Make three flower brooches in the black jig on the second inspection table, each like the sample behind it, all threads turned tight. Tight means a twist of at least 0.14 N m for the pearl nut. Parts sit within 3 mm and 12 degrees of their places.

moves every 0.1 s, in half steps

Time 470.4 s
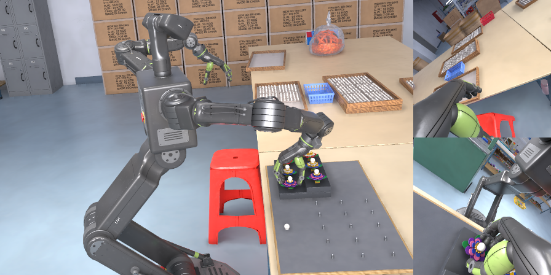C520 R552689637500600500401500515042t524519624i518579625m504573624r488572622l473574609e531613587 L498640810501600499402501480096t515512623i521394624m504394625r487393622l472396602e399597801

R497508496t492506500i503495500m500501501
R497508496500500500500t494505500
R499508496500518500500t493503500i503497500m500502501r500501500l500501500
R499508496500536500500t493499500i503499500m500503500r500505500l500505500
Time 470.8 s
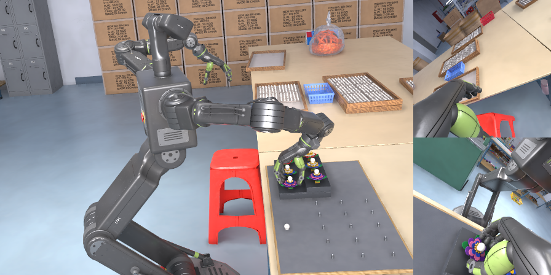C520 R552689637500600500403500525043t522518624i520578625m504575625r488572622l473574609e530613586 L498640810501600499402501480096t515512623i521394624m504394625r487393622l472396602e399597801

R499508496500544500500t492497500i501500500m500504500r500507500l500507500e482498476
R499508496500548500500t494497500i501500500
R502508498500550500500t496497500
R502506498500548500500t498497500
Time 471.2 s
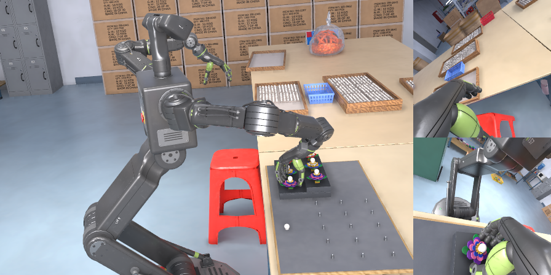C520 R552690637500600500418500557048t515515624i521578625m504578625r488579622l473581609e525613580 L498640810501600499402501480096t515512623i521394624m504394625r487393622l472396602e399597801

R500496498500530500500
R500484498
R500476500502502500500t501501500
R500476500
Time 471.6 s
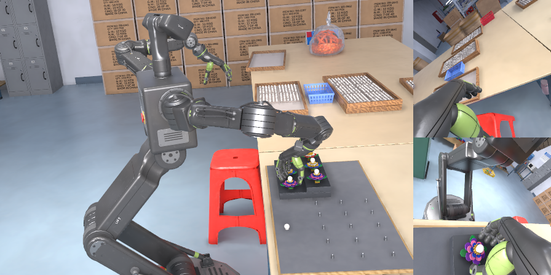C520 R552686637500600500424500565049t514514624i521578625m504578625r488579622l473581609e523612577 L498640810501600499402501480096t515512623i521394624m504394625r487393622l472396602e399597801

R500486500
hold
hold
R500498498500514500500t500506500i500494500m500494500r500494500l500495500
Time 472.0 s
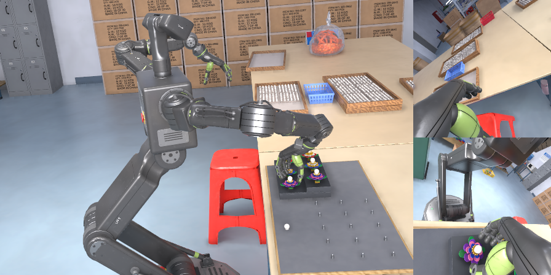C520 R552685637500600500424500566048t515515624i521578625m504578625r488579622l473581609e522612577 L498640810501600499402501480096t515512623i521394624m504394625r487393622l472396602e399597801

R498498498500528500500t500512500i500488500m500488500r500488500l500489500
R498498498500534500500t500502500i499499500m501500500r500495500l500494500
R498498498500536500500t501506499i499498500m500499500r500495500l500495500
R498498498500534500500t500503500i500496500m500496500r500497500l500497500
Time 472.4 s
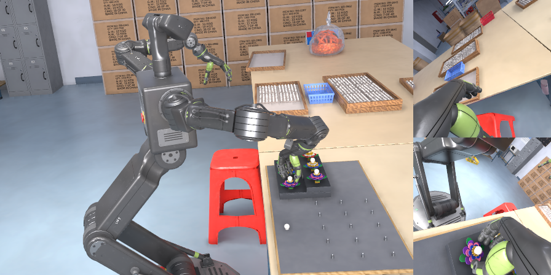C520 R552685637500600500444500583035t515523624i521572625m504573625r488570622l472572609e517612572 L498640810501600499402501480096t515512623i521394624m504394625r487393622l472396602e399597801

R498498498500534500500t500503500i500496500m500495500
R500498498500534500500t500503500i500496500m500495500
R500498498500534500500i500499500m500499500
R500500498500534500500t500506499i500497500m500499500
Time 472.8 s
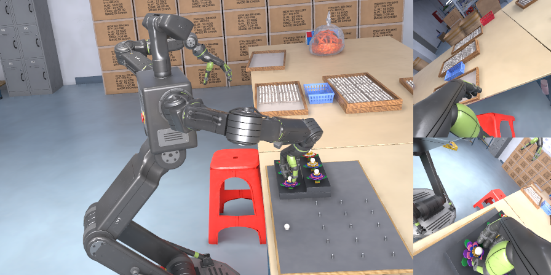C520 R552685636500600499467500594026t515526624i521567625m504567625r488567622l472569609e512613567 L498640810501600499402501480096t515512623i521394624m504394625r487393622l472396602e399597801

R498500498502534500500t500501500i500499500m500499500
R498498498502534500500t500504499i500497499m500498499
R500498498500534500500t500498501i500501500m500499500
R500498498500534500500i500501500
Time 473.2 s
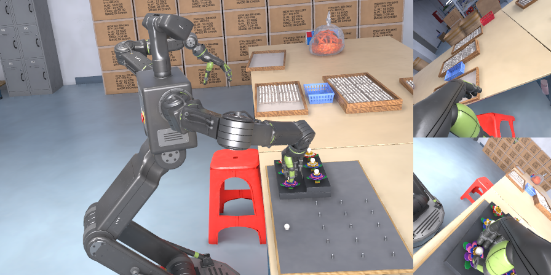C520 R551685636500600500493500600022t515528624i521566625m504566625r488567622l472569609e506614563 L498639810501600499402501480096t515512623i521394624m504394625r487393622l472396602e399597801

R498498498500532500500
R500498500500520500500
hold
hold
R500500498
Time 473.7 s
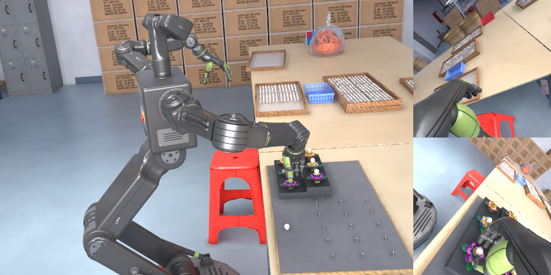C520 R551685636500600500505500600024t515527625i521566625m504566625r488567622l472569609e502615561 L498639810501600499402501480096t515512623i521394624m504394625r487393622l472396602e399597801

R499500496t500506500i500495500m500495500r500494500l500494500
Ri500490500l500490500
Rt500506500m500495500r500494500l500494500
Rt500505500i500495500m500495500r500494500l500495500
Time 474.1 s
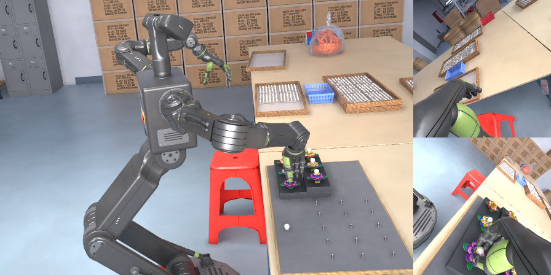C520 R551685635500600500505500600013t515532625i521559625m504561625r488561622l472561610e502615561 L498639810501600499402501480096t515512623i521394624m504394625r487393622l472396602e399597801

Rt500503500i500499500m500498500r500495500l500496500
Rt500506498i500497499m500499499r500495500l500495500
Rt501509497i500494498m500499499
hold
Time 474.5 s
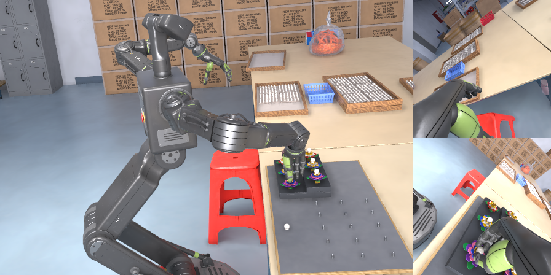C520 R551685635500600500505500600008t515535624i521558625m504559625r488555622l472557610e502615561 L498639810501600499402501480096t515512623i521394624m504394625r487393622l472396602e399597801

Rt501510497i499492498m500496499r500497500l500498500
R500500500t501512496i499490497
R500502500500496500500t501514495i499489496m501495498
R502502498500472500500i499490496
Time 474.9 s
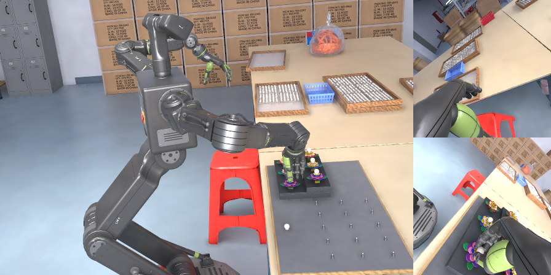C520 R551685636500600500504500600007t515536624i521557626m504558625r488553622l472555610e502615561 L498639810501600499402501480096t515512623i521394624m504394625r487393622l472396602e399597801

R502500498500448500500t501513496l501499500
R504500497500438500500
R504500497500442500500t500515495i499489496
R502500500500462500500t500512496i500490496m500497499
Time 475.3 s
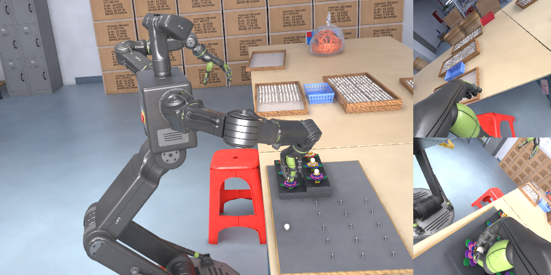C520 R551685635500600500463500593006t516536624i521558626m504558625r488552622l473554610e511614567 L498640810501600499402501480096t515512623i521394624m504394625r487393622l472396602e399597801

Rt499513496i500489496m500496499
Rt500514495
Rt499511496i499491497m500497499
R502500498500496500500t499508497i498492497
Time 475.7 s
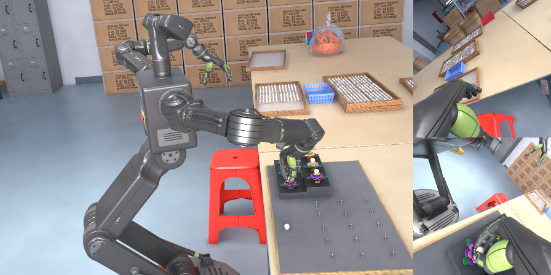C520 R551685635500600500457500590006t516536624i522557625m504558625r488552622l473554610e512614568 L498639810501600499402501480096t515512623i521394624m504394625r487393622l472396602e399597801

R502500498500476500500m500498499
R502500500498456500500
R504500499498448500500t499510497i500491497
R504500499500450500500t499513496i500489497m501497499
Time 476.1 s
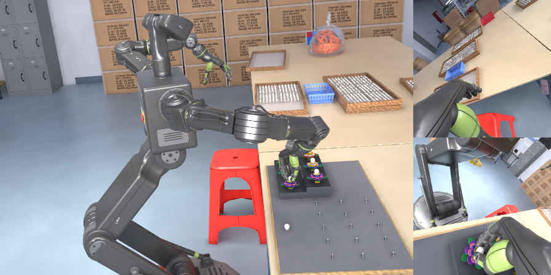C520 R552685635500600500434500575007t516536624i521557625m504558625r488552622l473554610e518614573 L498640810501600499402501480096t515512623i521394624m504394625r487393622l472396602e398597801

R502500498500468500500t499512496i500490497
Rt499513496i499489496
hold
Rt499512496i499490496m500497499
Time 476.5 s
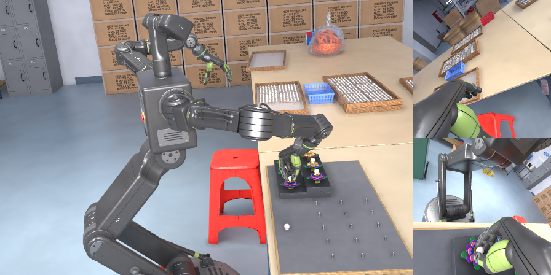C520 R552685635500600500424500565006t516536624i522557626m504558625r488552622l473554610e521614575 L498640810501600499402501480096t515512623i521394624m504394625r487393622l472396602e399597801

R502500500500496500500t499511497i499492497
R502500500500476500500t499510497
R502500500500456500500t499508497m500498499
R502502500500446500500i499493497e532494536
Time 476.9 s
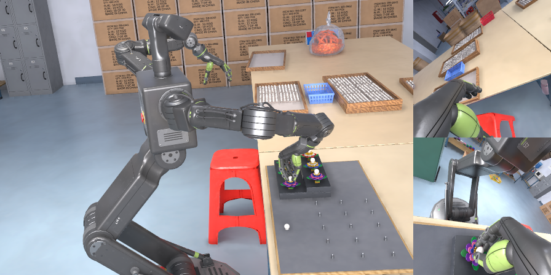C520 R552685635500600500414500552007t516536624i521557626m504558625r488552622l473554610e524614578 L498639810501600499402501480096t515512623i521394624m504394625r487393622l472396602e399597801

R502500500500448500500
R502500500500468500500t499510497i499491497
Rt498512497i499490497
Rt499515495i499488496m500497499
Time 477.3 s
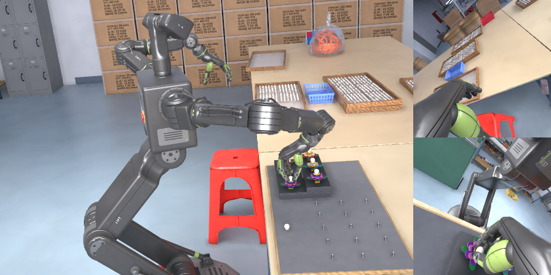C520 R552685636500600500404500529007t516536624i521558626m504557624r488552622l473554610e528613583 L498640810501600499402501480096t515512623i521394624m504394625r487393622l472396602e399597801

Rt499516494
Rt498513495i500489496
R502500500500510500500t498510497i500491497m501498500
R500500500500528500500t498508497i500492497
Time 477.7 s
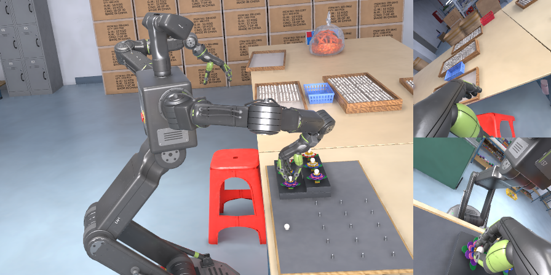C520 R552685636500600500405500532006t516536624i522557626m504558625r488552622l473554610e527613582 L498640810501600499402501480096t515512623i521394624m504394625r487393622l472396602e398597801

R500500498500532500500t499505499i499495499m500499500
R500502498500518500500t500501500i499500500m499500500
Rt501499500i499503500m499502500r500502500l500502500
Rt501497500i500505500m500504500r500505500l500505500
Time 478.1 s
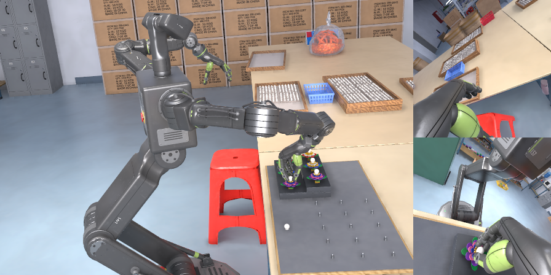C520 R552685635500600500411500545009t515534625i521558626m503559625r488553622l473554610e525613580 L498639810501600499402501480096t515512623i521394624m504394625r487393622l472396602e398597801

Rt501493500i500510500m500508500r501509500l499511500
Rt500492500r500513500l500513500
Rt499495500i500504500m500504500l500509500
Rm501501500l500505500
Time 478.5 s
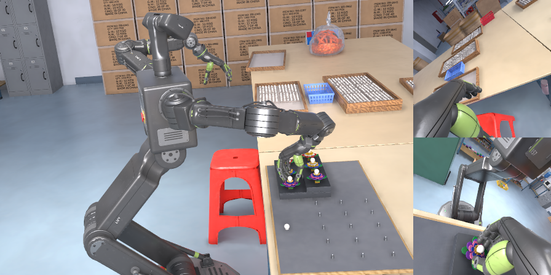C520 R552685635500600500411500545025t516527625i521568626m503566625r488565622l473567610e525613580 L498640810501600499402501480096t515512623i521394624m504394625r487393622l472396602e398597801

hold
hold
R500498498500520500500
R498498498500560500500
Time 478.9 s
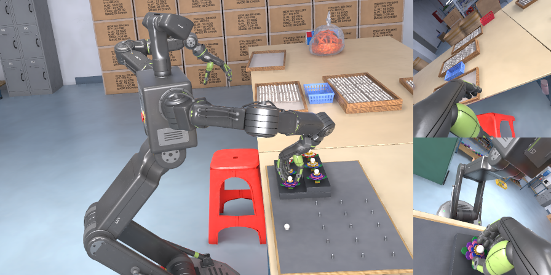C520 R552685636500600500414500550025t515527625i521567626m504566625r488567622l472569610e524614579 L498640810501600499402501480096t515512623i521394624m504394625r487393622l472396602e398597801

R496498499500590498500
R495500497500600498500e430500440
R496500499500602500500
R496498501502602500500
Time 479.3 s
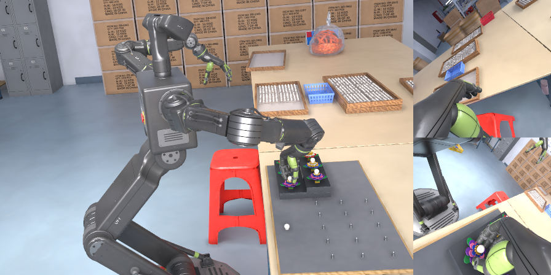C520 R552685635500600499468501595025t515527625i521567626m504566625r488567622l472569610e510614566 L498640810501600499402501480096t515512623i521394624m504394625r487393622l472396602e399598801

R498496502502582500500
R498498502502542500500
hold
hold
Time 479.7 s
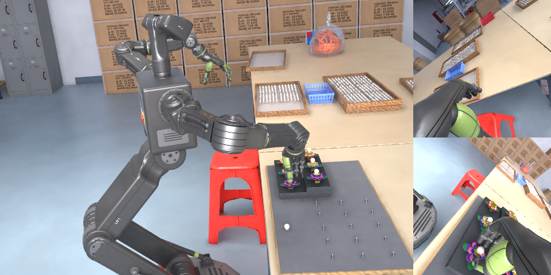C520 R551685636500600500506500600025t515527625i521567626m504566625r488567622l472569610e502615561 L498639810501600499402501480096t515512623i521394624m504394625r487393622l472396602e399597801

hold
hold
R502498500t500507500i500493500m500494500r500494500l500494500
Rm500490500
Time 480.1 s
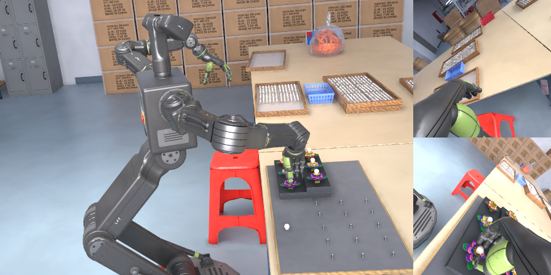C520 R551685636500600500505500600019t515530625i521564626m504563625r488564622l472566610e502615561 L498639810501600499402501480096t515512623i521394624m504394625r487393622l472396602e399597801

Rt500506500i500493499m500495500r500494500l500494500
Rt500505500i500495499m500495500r500494499l500495499
Rt500505498i500495498m500499499r500492500l500493500
Rt501514495i499492497m500497498
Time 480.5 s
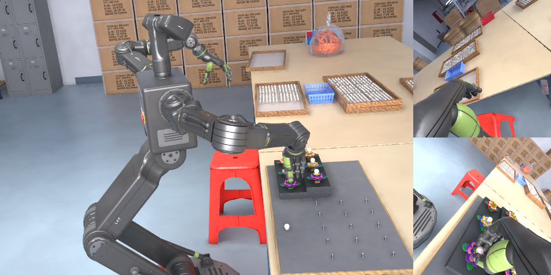C520 R551685636500600500505500600010t515534625i521559625m504558625r488556622l472558609e502615561 L498639810501600499402501480096t515512623i521394624m504394625r487393622l472396602e399597801

Rt503522491i499488495m500495497
Rt503522491i499488496
R500500500500492500500i499487496m500494498
R502500498500454500500t502516494i499488496
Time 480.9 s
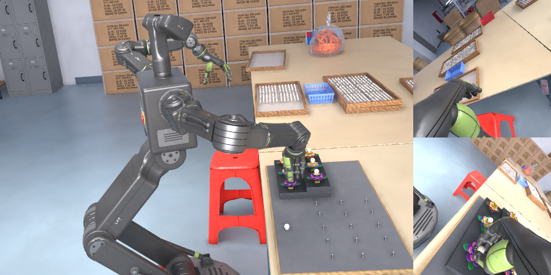C520 R551685636500600500498500600006t516538623i521559625m503559625r488554622l472556610e502615561 L498639810501600499402501480096t515512623i521394624m504394625r487393622l472396602e399597801

R504500497498414500500t501511496i499490496m501495497
R506500499500396500500t500512496i500490496m501494497
R506500499500400500500t499511496m501495498
R502500500500438500500t497511496m501496499
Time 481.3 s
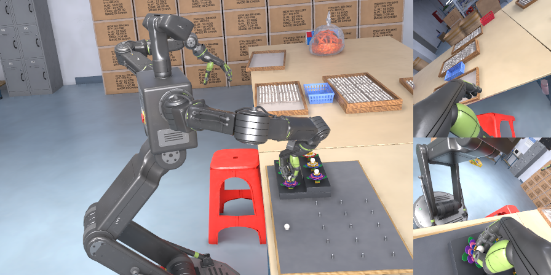C520 R552685636500600500433500575005t519538623i522559625m504557624r488554622l472556610e517615572 L498640810501600499402501480096t515512623i521394624m504394625r487393622l472396602e399597801

R500498498500478500500t496511496
hold
Rt495513495i499488496
R500500498498494500500t496517493i498486495m500495497
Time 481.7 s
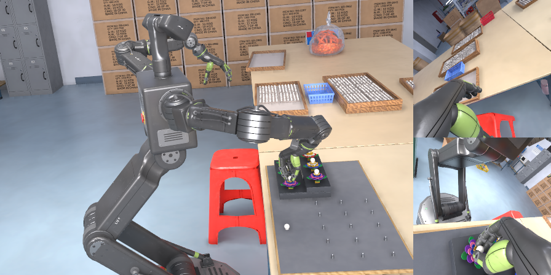C520 R552685636500600500430500571006t518538623i522559625m504557625r488554622l472556610e519615573 L498640810501600499402501480096t515512623i521394624m504394625r487393622l472396602e399597801

R502500498498462500500t496518493
R502500498500434500500i498485494m501494497r500499500l500499500
R502500500500450502500t495517493
hold
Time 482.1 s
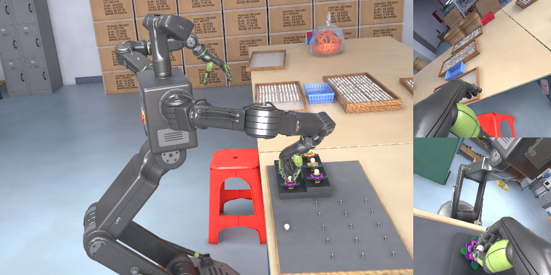C520 R553685636500600500410499544004t520539623i520560626m504556624r488553622l472555610e525615580 L498640810501600499402501480096t515512623i521394624m504394625r487393622l472396602e399597801

Rt492515494i500485495m501496498
R499498496
Rt491514494
Rt490513495
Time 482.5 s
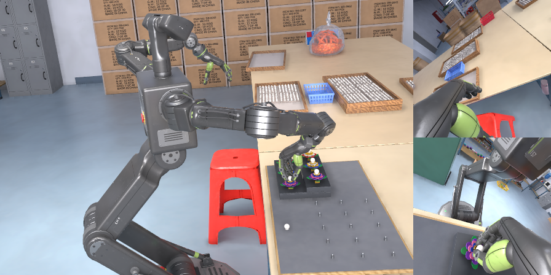C520 R552685636500600500410500544005t519539623i521561626m504556624r488553622l472555610e525615580 L498640810501600499402501480096t515512623i521394624m504394625r487393622l472396602e399597801

R500500498498514500500t490512495i499486495m501497498
R497500496498536500500t490511496i499487496
R497498496500550498500m501497499
R497500496500554498500t495510496
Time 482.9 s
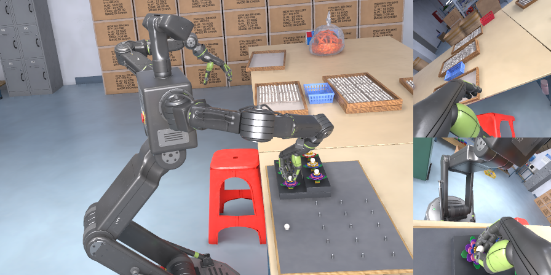C520 R552685636500600500426500567006t514537624i521559626m504558625r488553622l472555610e522615576 L498640810501600499402501480096t515512623i521394624m504394625r487393622l472396602e399597801

R498500498500542500500t498505498i500495498m501498499
R500500498500520500500t503501500i500502500m500499499
Rt503499500i500505500m500501499r500503500l500503500
Rt502497499i500506500m500503499r500505500l500505500
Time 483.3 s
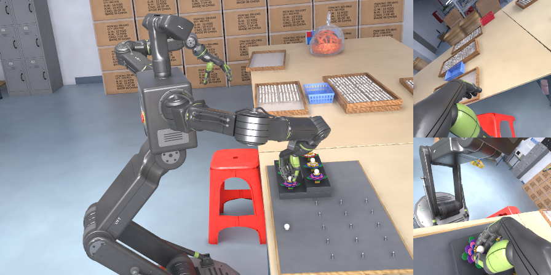C520 R552685635500600500436500577010t516535624i522562626m504559625r488554622l472557610e518615572 L498640810501600499402501480096t515512623i521394624m504394625r487393622l472396602e399597801

Rt501493500i500508500m500507500r500515500l500512500
Rt499492501i499506500m500508501r500512500l501509500
Rt499494501i499502500m500505501l501507500
Rm500501500l500504499
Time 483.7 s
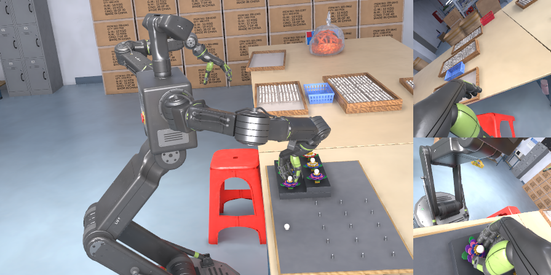C520 R552685635500600500436500577024t516528624i521568626m504567625r488567622l473567610e518615572 L498640810501600499402501480096t515512623i521394624m504394625r487393622l472396602e399597801

hold
hold
hold
R500494500
R500486500
